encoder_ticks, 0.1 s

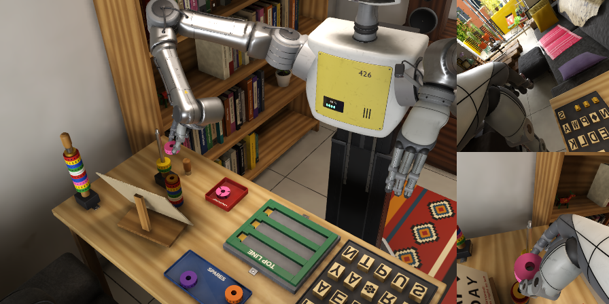R joints 93 88 -112 128 -111 100 22, 412 -486 1061, 39 -31 -87, -67 -74 -4, 28, tips 13 18 134, 16 77 135, 7 48 68, -11 47 60. L joints 76 78 -28 118 -94 102 -125, 500 247 1339, 0 0 -100, -100 0 0, 104, tips 9 10 133, 25 -112 135, 6 -113 135, -11 -113 131. Torso joints 812. Base. Camera 1267 375 1990, -62 -46 -63, -55 83 -7
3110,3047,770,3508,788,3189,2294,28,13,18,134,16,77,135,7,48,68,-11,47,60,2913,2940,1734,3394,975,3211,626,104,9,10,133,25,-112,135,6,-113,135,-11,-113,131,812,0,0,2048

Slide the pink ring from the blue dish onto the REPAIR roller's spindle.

3131,3171,766,3523,744,3192,2185,13,13,36,131,18,60,131,7,48,68,-11,46,61,2913,2940,1733,3394,975,3211,626,104,9,10,133,25,-112,135,6,-113,135,-11,-113,131,812,0,0,2048
